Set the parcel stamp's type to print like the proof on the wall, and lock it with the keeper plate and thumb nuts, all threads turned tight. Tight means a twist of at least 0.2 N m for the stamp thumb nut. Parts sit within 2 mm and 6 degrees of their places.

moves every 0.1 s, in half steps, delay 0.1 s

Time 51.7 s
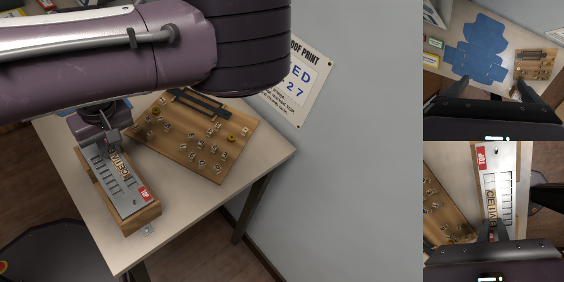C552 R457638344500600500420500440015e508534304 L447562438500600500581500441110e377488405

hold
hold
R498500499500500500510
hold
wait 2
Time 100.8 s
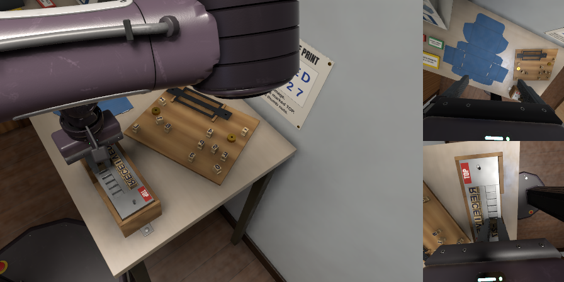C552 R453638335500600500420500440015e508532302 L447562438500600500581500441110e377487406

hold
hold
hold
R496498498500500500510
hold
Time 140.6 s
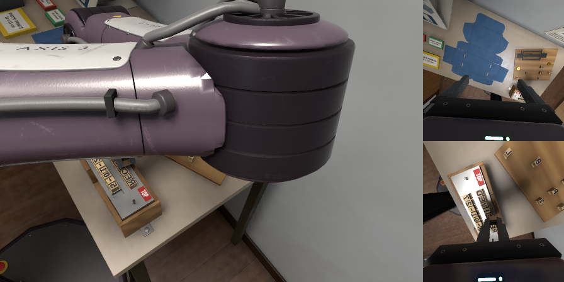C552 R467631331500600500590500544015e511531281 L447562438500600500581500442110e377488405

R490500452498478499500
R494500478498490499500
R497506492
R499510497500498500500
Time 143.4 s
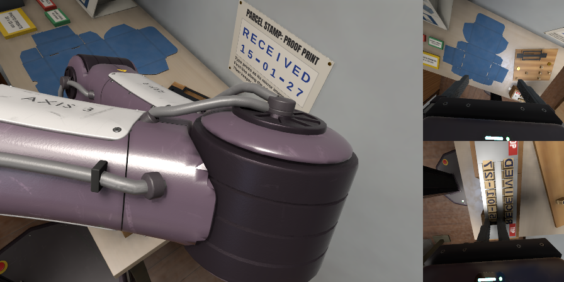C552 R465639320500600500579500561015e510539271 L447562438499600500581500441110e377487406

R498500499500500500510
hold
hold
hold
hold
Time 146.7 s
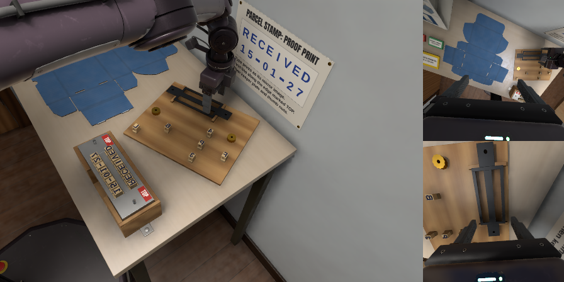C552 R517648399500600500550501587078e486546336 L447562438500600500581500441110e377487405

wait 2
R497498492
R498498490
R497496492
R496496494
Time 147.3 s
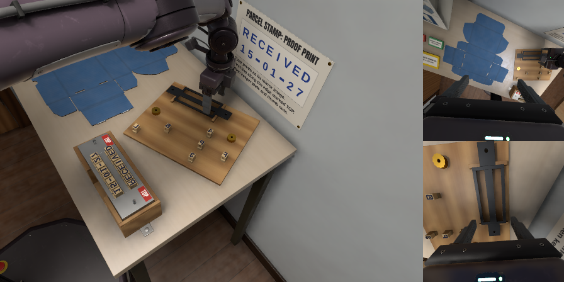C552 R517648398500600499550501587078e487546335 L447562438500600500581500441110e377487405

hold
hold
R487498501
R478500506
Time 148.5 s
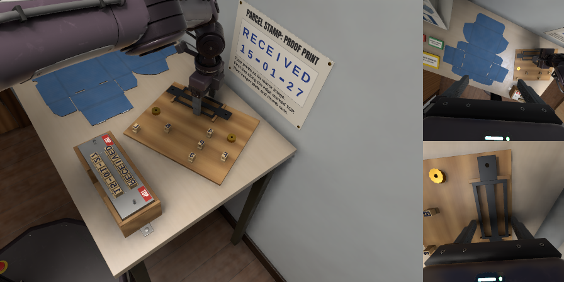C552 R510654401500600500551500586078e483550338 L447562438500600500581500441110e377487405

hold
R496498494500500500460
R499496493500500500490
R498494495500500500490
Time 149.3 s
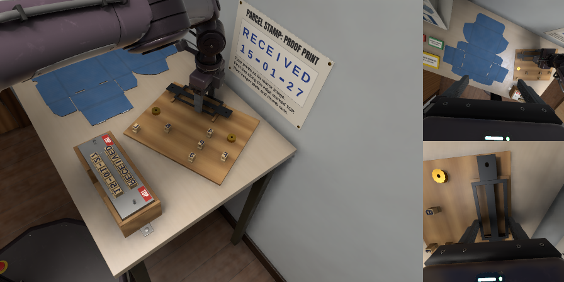C552 R510651401500600500551500586065e485547337 L447562438500600500581500441110e377487405

R463424440500508500500
R450436421499512502500
R441458411499514502500
R437480405499514502500
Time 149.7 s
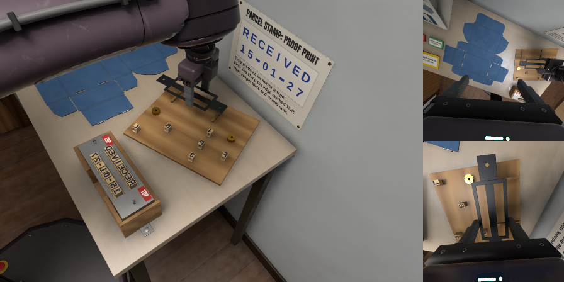C552 R503636390500600501556499583065e500535321 L447562438500600500581500441110e377487405

R435496404497514501500
R435500404497514501500
R435500404499514502500
R435500404500516500500e518502438
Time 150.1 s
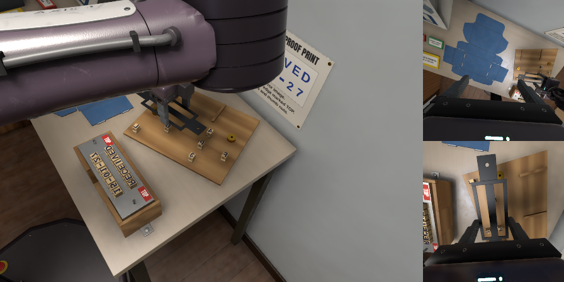C552 R489633369500600500564500576065e508534304 L447562438500600500581500441110e377487405

R434502401500516500500e513502447 Le507498505
R433502403499514502500e507504450
R435502404499514502500
R440498408498514499500
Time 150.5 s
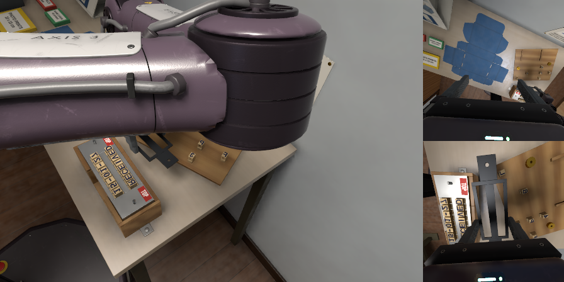C552 R475634348500600501573499568065e511535290 L447563438499600500581500441110e377487406

R449498423497512501500
R458500442499508502500
R474500465500504500500
R486500483500502500500
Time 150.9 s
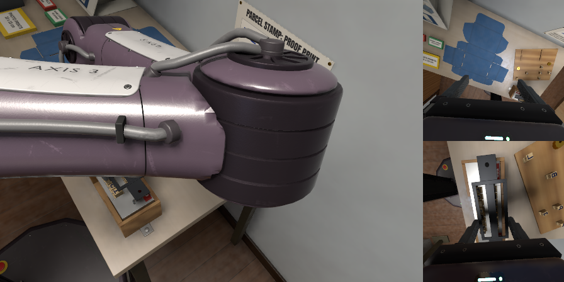C552 R464633331500600500579500562065e511537282 L447562438500600500581500441110e377487406

R494504493
R497508497
R498508499
R498506499
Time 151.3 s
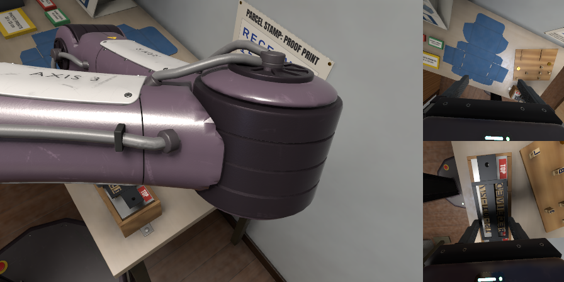C552 R463635329500600500579500561065e511538281 L447562438499600500581500441110e377487406

hold
hold
R497498501
hold
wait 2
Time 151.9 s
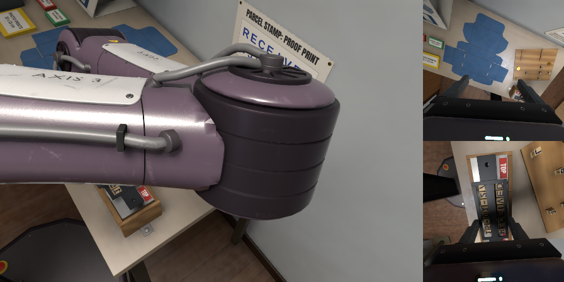C552 R463636329500600500579500561065e511539281 L447562438500600500581500441110e377487406

hold
hold
R498498504
hold
R497500501
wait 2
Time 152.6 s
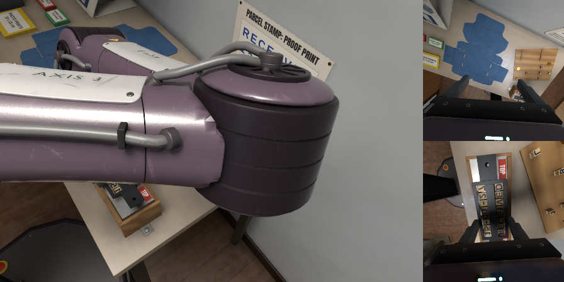C552 R463636329500600500579500561065e511539282 L447562438500600500581500441110e377487406

hold
R497498501500502500500
R497500503
R497504501
R498506499
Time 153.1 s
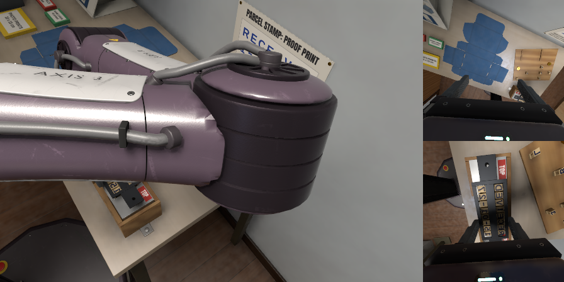C552 R463636330500600500580500560065e511539282 L447562438500600500581500441110e377487406

R498508499
R496510498
R496510498
R498508499
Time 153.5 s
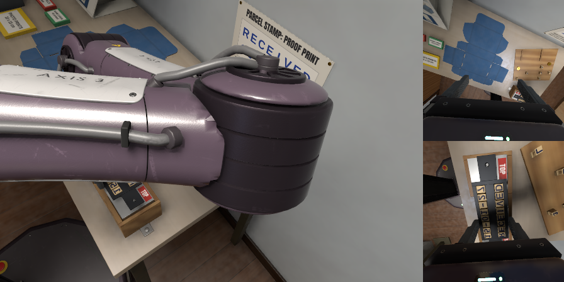C552 R463638330500600500580500560065e511540282 L447562438500600500581500441110e377487406

R498506499
R498504499e498494510
Re499494508
hold
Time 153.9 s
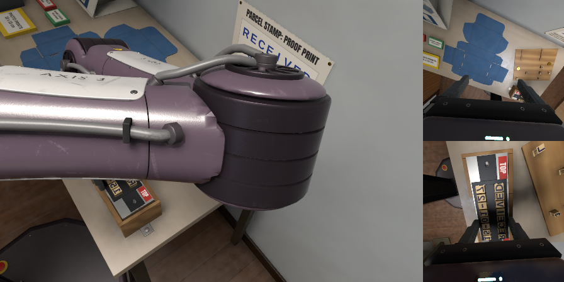C552 R463640330500600500580500560065e511540283 L447562438500600500581500441110e377487406

hold
hold
R496500498500502500511
hold
hold
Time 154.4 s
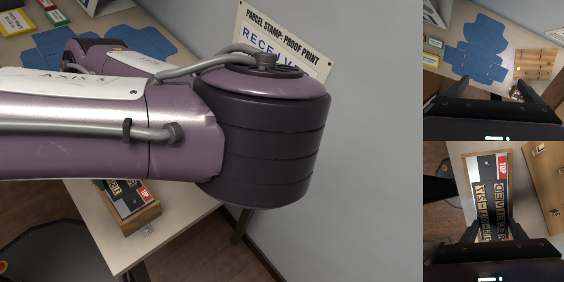C552 R463640330500600500580500560065e511540283 L447562438499600500581500442110e377488405

R497500501
hold
hold
R498492499
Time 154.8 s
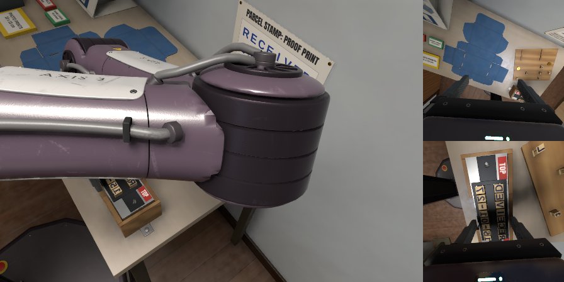C552 R463640330500600500580500559076e511540284 L447562438500600500581500441110e377488405

R499476497
R502464501500496500461
R515470511500484500500
R533482523500468500500
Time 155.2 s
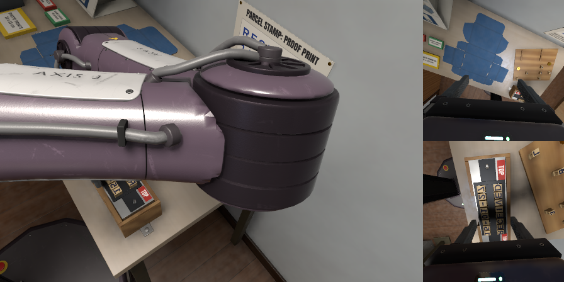C552 R463635330500600500579500562076e511538282 L447562438499600500581500441110e377488405

R559492539500448500500
R582498551501432498500e499482508
R594506559501422498500e499482517
R599512563500418500500e499488526
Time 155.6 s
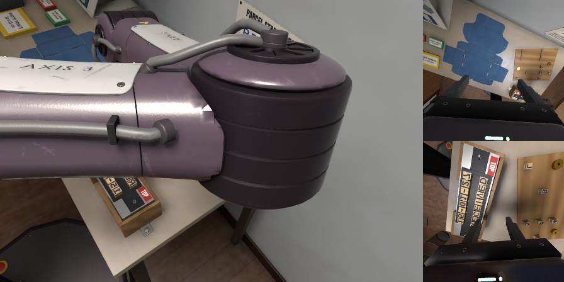C552 R478634340500600500546500589048e511534281 L447562438500600500581500441110e377488405

R599518563500414500500e498494540
R599524563501414498500e496496549
R599530563501414498500e493500560
R598530565501414498500e491504570
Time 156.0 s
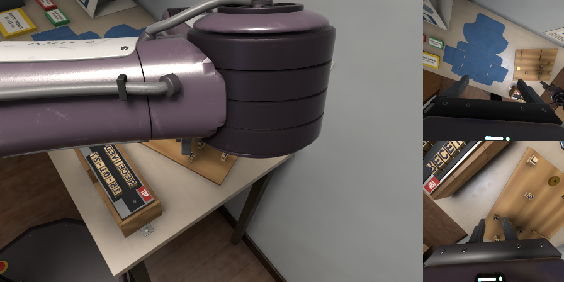C552 R501639354499600499483501599037e511532289 L447563438499600500581500441110e377488405

R600530566503414499500e483506582 Le505498504
R593532561503418499500e478522580
R577524549501432498500e480540565
R555516535501450498500e482540551
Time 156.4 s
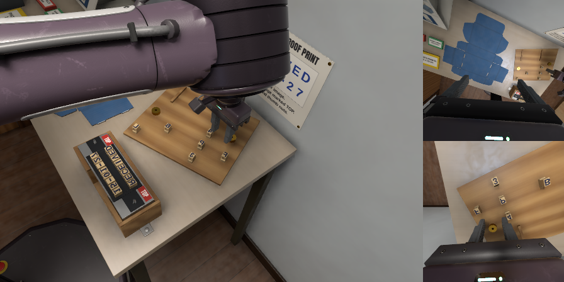C552 R523646368499600500429500570037e507534305 L447563438500600500581500442110e377488406

R530512517501470498500
R510506507501486498500
R502504501
R498504499
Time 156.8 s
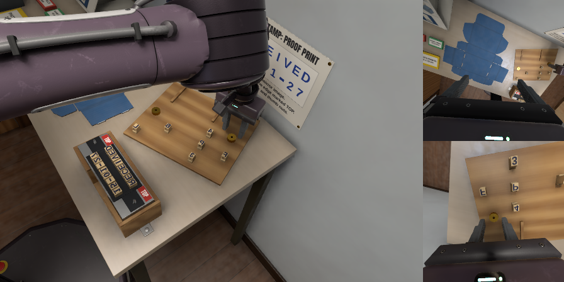C552 R529648372500600500416500555037e505539311 L447562438500600500581500441110e377488406

R496504498
hold
hold
hold
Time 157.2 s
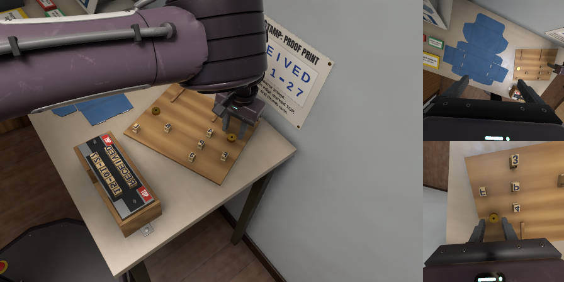C552 R529649372500600500417500555037e505540312 L447562438499600500581500441110e377488406

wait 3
R497496497
hold
hold
R496510498
R496522498
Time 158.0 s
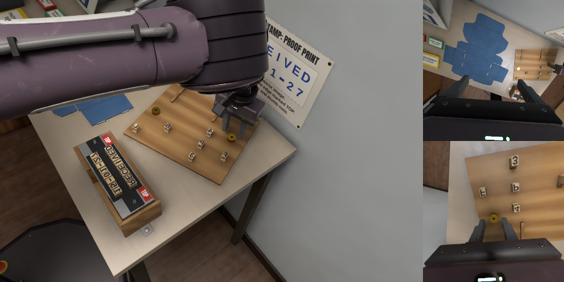C552 R529649372500600500417500555037e505540311 L447562438500600500581500441110e377488406

R496528498
R498526499
R498518499
R496508498500500500463
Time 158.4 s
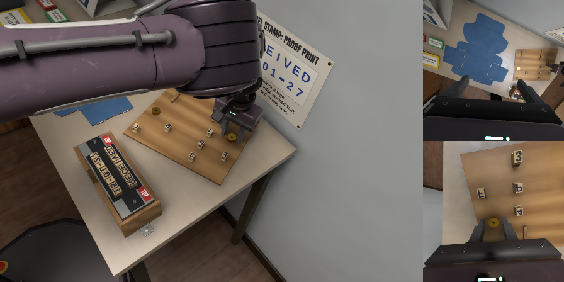C552 R529655372500600500417500555037e504544313 L447562438500600500581500441110e377488406

hold
hold
hold
hold
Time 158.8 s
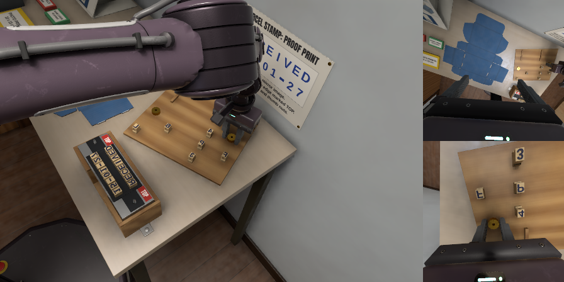C552 R529656372500600500416500555028e503544314 L447562438500600500581500441110e377488406

hold
R498494499
R498480499
R495460496500498500500
R485432485500486500500
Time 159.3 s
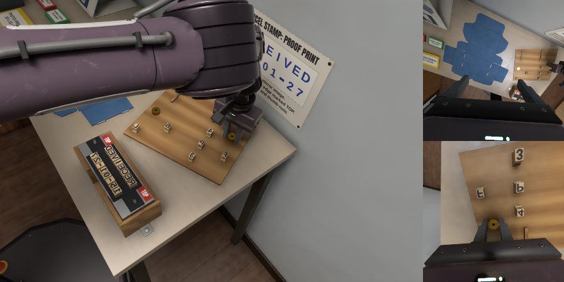C552 R529655372500600500417500555024e504543313 L447562438500600500581500441110e377488406

R470410469500470500500
R448412449500450500500e522442431
R432428431499432502500e519454417
R421454417497418501500
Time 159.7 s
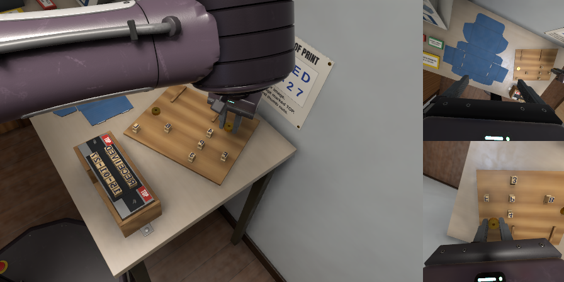C552 R523638366501600501406500535024e508531301 L447562438499600500581500441110e377488406

R414478412497410501500
R412492411499408502500e505502424
R412498413499410502500e503520423
R412500411498410499500e499520428
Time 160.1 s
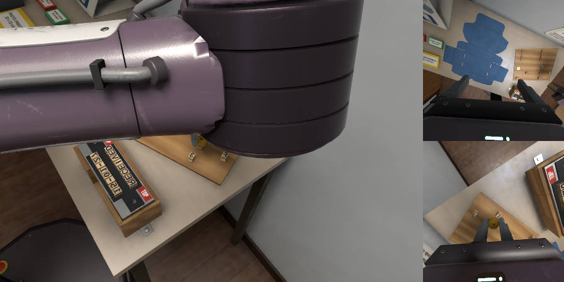C552 R507631350500600500402500479024e510527282 L447562438499600500581500441110e377488405

R412500411498408499500
R412500413499408502500
R414498416499412502500e489522441
R428498429498426499500
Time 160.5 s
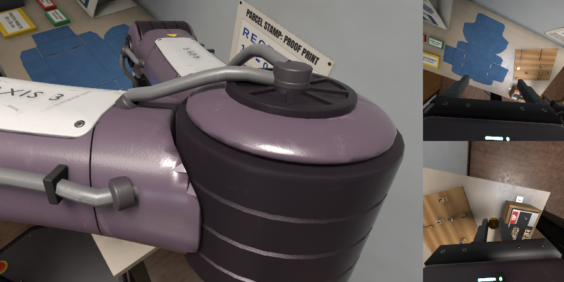C552 R488631330500600500439501421024e509530266 L447562438499600500581500441110e377488405

R447500446498444499500
R466500468499466502500
R482500486499484502500
R493504495
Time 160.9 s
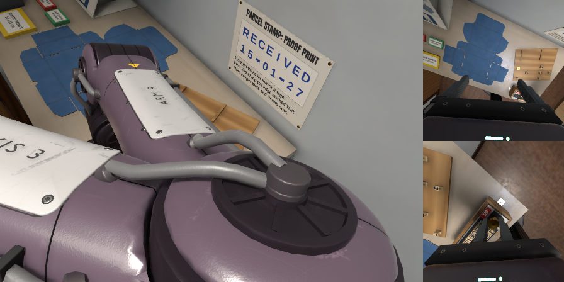C552 R474631316500600500487500401024e507534257 L447562438499600500581500441110e377488405

R496510498
R496510498
R496508498
R498504499501500498500
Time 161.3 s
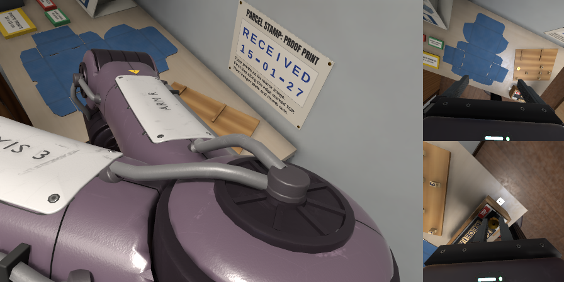C552 R473633315499600500489500401024e507534257 L447562438499600500581500441110e377488405

R498502499
hold
R497500501
hold
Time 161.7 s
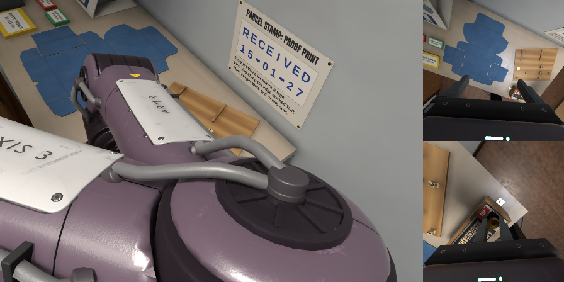C552 R474634315500600500489500401024e507535257 L447562438499600500581500441110e377488405

hold
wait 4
R497500501
hold
hold
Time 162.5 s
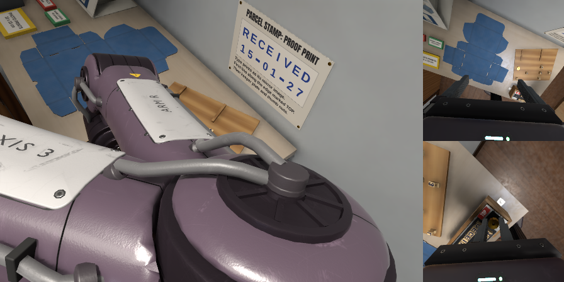C552 R474635316500600500489500401024e507535258 L447562438499600500581500441110e377488405

hold
R498500499
R499504497
R501506498
R500508500e500510500
R498508499e502512501
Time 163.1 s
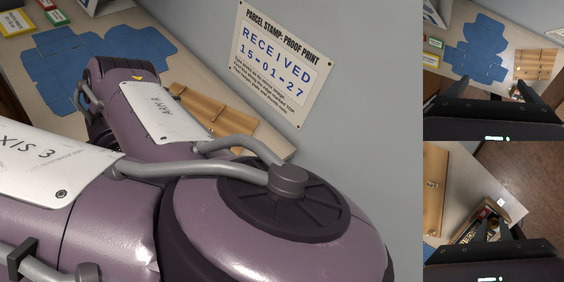C552 R474636315500600500489500401024e507535258 L447562438499600500581500441110e377488405

R496508498e503508503
R497506501
R497504501
R497502501
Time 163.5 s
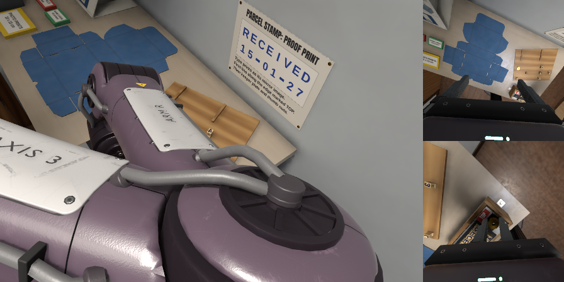C552 R474638315500600500489500401024e507537258 L447562438499600500581500441110e377488405

hold
hold
R497502501500526500500
R496500498500554500500
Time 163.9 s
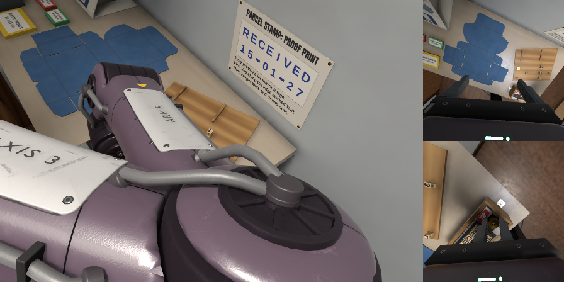C552 R474638315500600500489500401024e507537258 L447562438500600500581500441110e377488405

R496500498500580500500
R496500498500598500500
R496500498500606500500e502502501
R496500500500608500500
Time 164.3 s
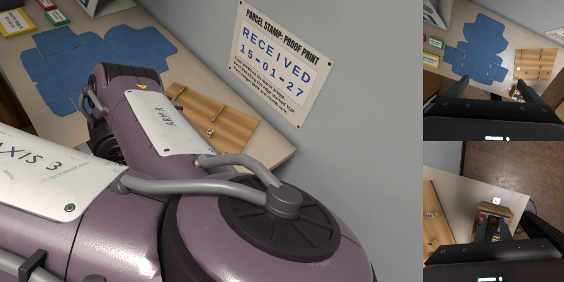C552 R474638315500600500438500422024e507538257 L447562438499600500581500441110e377488405

R496500500500608500500
R496500500502608501500
R496500500500608500500e504500502
R496500500500608500500
